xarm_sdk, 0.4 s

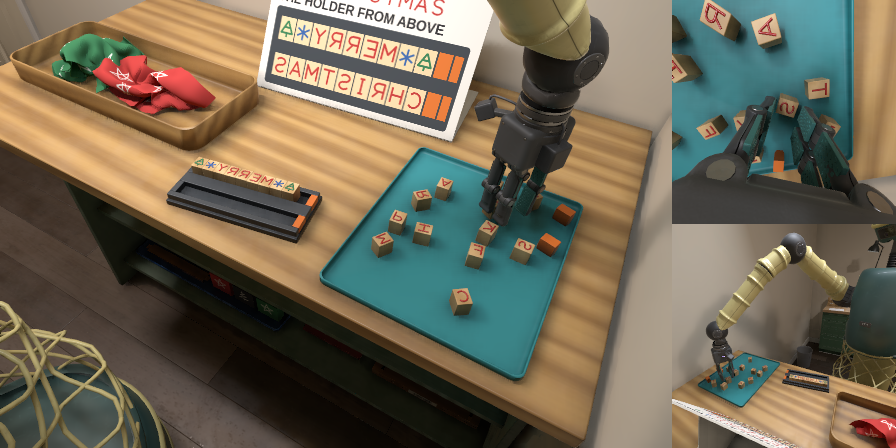R 884 -314 44, 0 0 -100, 100 -6 0, 32. Base. Camera 395 -594 523, 38 57 -73, 84 -54 1
arm.set_servo_cartesian([883.5, -313.6, 43.7, -179.8, 0.2, 86.5])
arm.set_gripper_position(244)
base.move(0.0, 0.0, 0.0)

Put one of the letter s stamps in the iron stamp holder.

arm.set_servo_cartesian([883.7, -314.0, 36.6, -179.9, 0.2, 86.5])
arm.set_gripper_position(137)
base.move(0.1, 0.0, 0.0)
